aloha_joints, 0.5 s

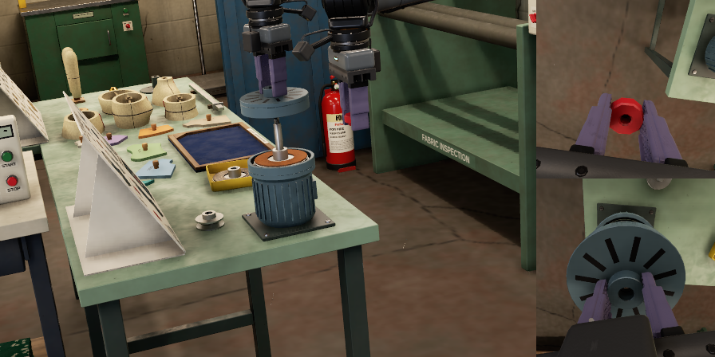R joints -1 11 -58 109 27 -100 32, 261 1 276, 0 0 -100, 0 -100 0, 37. L joints -22 14 -20 118 68 -95 119, 261 258 255, 0 0 -100, -29 -96 0, 32. Torso joints 712. Base. Camera 1122 1438 644, -47 -82 -31, -84 53 -11
[-0.382, 0.244, -0.350, 2.055, 1.186, -1.663, 2.077, 0.34, -0.022, 0.191, -1.017, 1.904, 0.479, -1.747, 0.553, 0.39, 0.712, 0.000, 0.000, 0.000]

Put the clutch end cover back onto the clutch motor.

[-0.382, 0.244, -0.350, 2.055, 1.186, -1.663, 2.076, 0.00, -0.044, 0.176, -0.998, 1.858, 0.477, -1.696, 0.532, 0.00, 0.712, 0.000, 0.000, 0.000]
